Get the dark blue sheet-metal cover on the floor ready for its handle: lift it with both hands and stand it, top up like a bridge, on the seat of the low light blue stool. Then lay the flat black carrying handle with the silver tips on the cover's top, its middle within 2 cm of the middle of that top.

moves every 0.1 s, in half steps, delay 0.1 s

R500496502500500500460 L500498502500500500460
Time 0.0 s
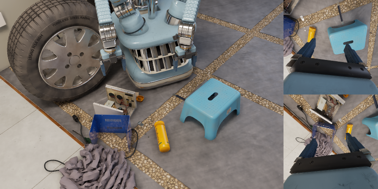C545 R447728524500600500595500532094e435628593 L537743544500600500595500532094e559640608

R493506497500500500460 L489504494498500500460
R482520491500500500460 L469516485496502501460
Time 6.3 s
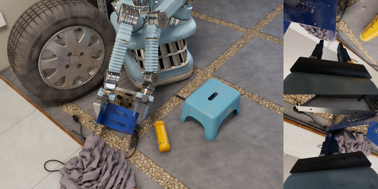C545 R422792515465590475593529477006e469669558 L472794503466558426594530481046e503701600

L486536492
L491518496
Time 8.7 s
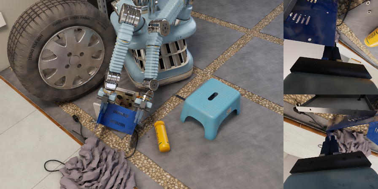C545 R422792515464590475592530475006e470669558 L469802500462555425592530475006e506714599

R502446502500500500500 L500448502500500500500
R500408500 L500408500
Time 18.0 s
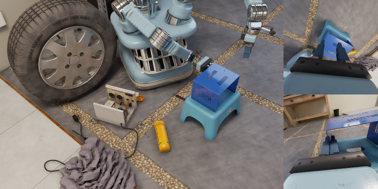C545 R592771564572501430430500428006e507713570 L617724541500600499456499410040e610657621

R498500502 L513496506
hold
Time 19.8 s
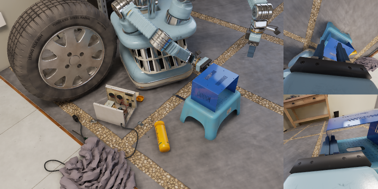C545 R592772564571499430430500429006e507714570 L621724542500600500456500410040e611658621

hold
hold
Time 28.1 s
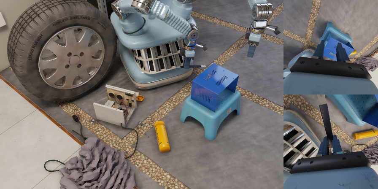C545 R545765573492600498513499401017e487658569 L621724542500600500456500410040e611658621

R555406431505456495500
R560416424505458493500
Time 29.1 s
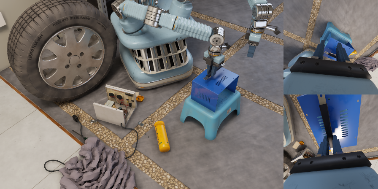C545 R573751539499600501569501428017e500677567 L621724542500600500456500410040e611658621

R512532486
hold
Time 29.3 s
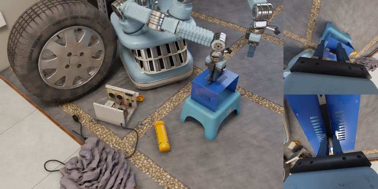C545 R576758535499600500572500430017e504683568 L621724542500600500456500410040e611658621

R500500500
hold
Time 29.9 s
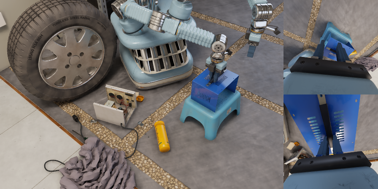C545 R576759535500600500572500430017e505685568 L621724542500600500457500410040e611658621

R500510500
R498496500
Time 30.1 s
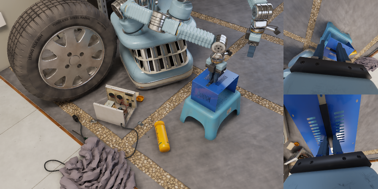C545 R577760535500600500572500430017e505686568 L621724542500600500456500410040e611658621

hold
hold
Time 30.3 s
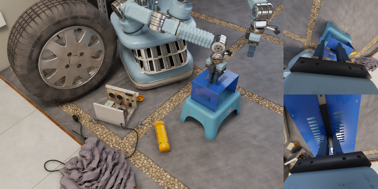C545 R577760535500600500572500430017e505686568 L621724542500600500456500410040e611658621

hold
hold
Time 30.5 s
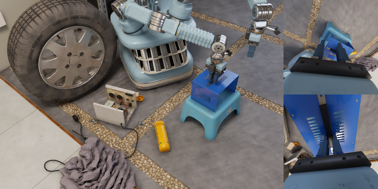C545 R576760535500600500572500430017e505686568 L621724542500600500456500410040e611658621

hold
hold
R500494500
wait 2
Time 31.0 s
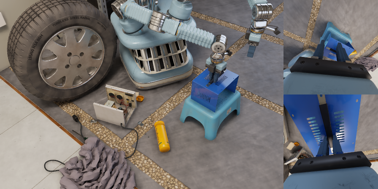C545 R576760535500600500572500430017e505686568 L621724542500600500456500410040e611658621

hold
R498496502500500500525
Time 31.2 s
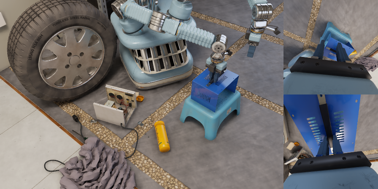C545 R577760535500600500572500430017e505686568 L621724542500600500456500410040e611658621

hold
hold
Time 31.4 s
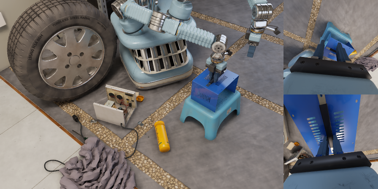C545 R577760535499600500572500430026e505686568 L621724542500600500456500410040e611658621

R498498500
R498494500
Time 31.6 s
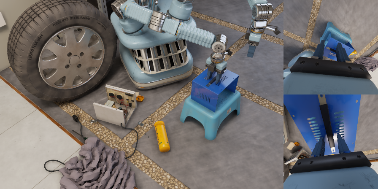C545 R577760535499600500572500430042e505685568 L621724542500600500456500410040e611658621

R498480500
R496462503
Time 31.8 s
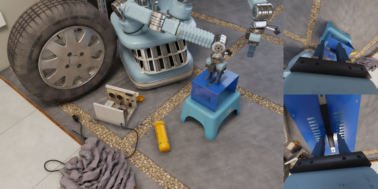C545 R576759535499600500572500430042e505685568 L621724542500600500456500410040e611658621

R489440508
R480428516
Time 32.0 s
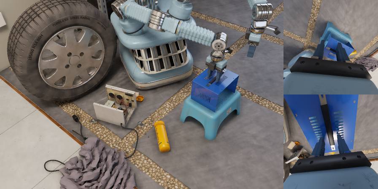C545 R576756535499600500572500430042e505684568 L621724542500600500456500410040e611658621

R472426523
R467434530
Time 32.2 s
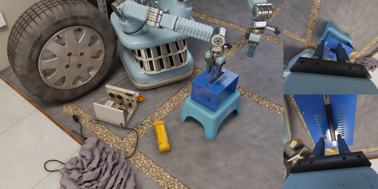C545 R575750536500600499572500430042e502679568 L621724542500600500456500410040e611658621

R468450526
R475462521
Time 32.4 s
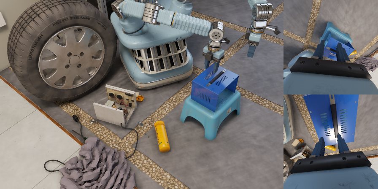C545 R571743539500600499572500430042e498673567 L621724542500600500456500410040e611658621

R488480512
R495490505502500500500
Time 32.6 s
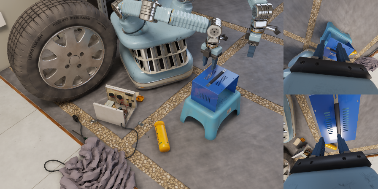C545 R569740541500600499572500430042e495670566 L621724542500600500456500410040e611658621

hold
hold
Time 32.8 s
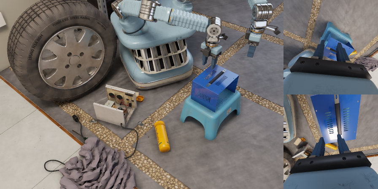C545 R569740541500600500572500430042e494669566 L621724542500600500456500410040e611658621

hold
hold
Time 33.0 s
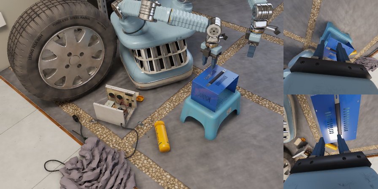C545 R569740541500600500572500430042e494669566 L621724542500600500456500410040e611658621

hold
hold
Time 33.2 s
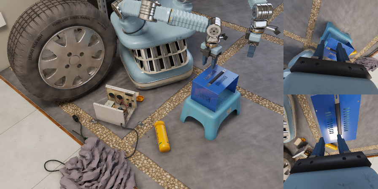C545 R569740541500600500572500430042e494669566 L621724542500600500456500410040e611658621

hold
hold
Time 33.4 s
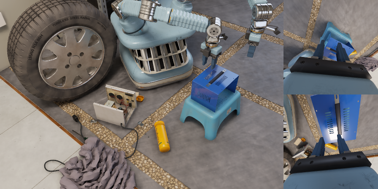C545 R569740541500600500572500430042e494669566 L621724542500600500456500410040e611658621

hold
hold
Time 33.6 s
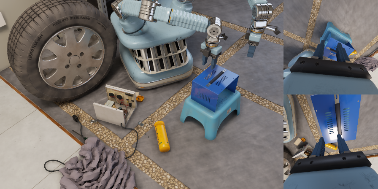C545 R569740541500600500572500430042e494669566 L621724542500600500456500410040e611658621

done
